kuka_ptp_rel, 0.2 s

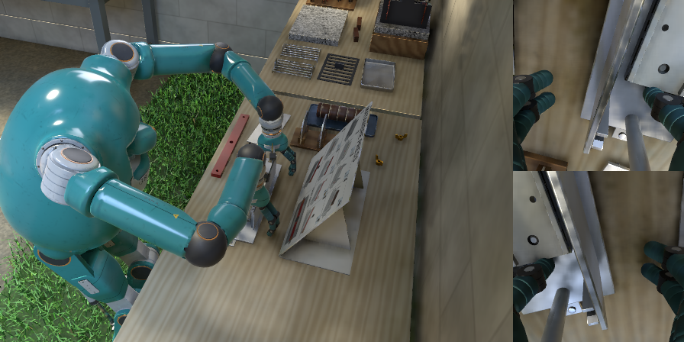R joints 85 45 -68 106 74 -90 103, 455 -83 27, 7 -3 -100, 90 -43 7, 84, tips 0 -51 145, 12 50 147, -12 50 147. L joints 82 50 -64 98 -107 88 -119, 514 142 29, 11 2 -99, -99 6 -10, 85, tips 0 52 146, 12 -50 147, -12 -50 147. Torso joints 449. Base. Camera 438 -1019 1066, 1 74 -67, 100 1 3

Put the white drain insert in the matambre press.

R: PTP_REL {A1 -0.30, A2 1.29, A3 0.33, A4 1.44, A5 0.23, A6 -0.14, A7 0.11}
R: GRIP(86.7)
L: PTP_REL {A1 -0.13, A2 1.14, A3 0.31, A4 0.28, A5 0.42, A6 -0.07, A7 -0.81}
L: GRIP(87.2)
L: SET_thumb({thumb_x 0.0, thumb_y -0.8, thumb_z 0.9})
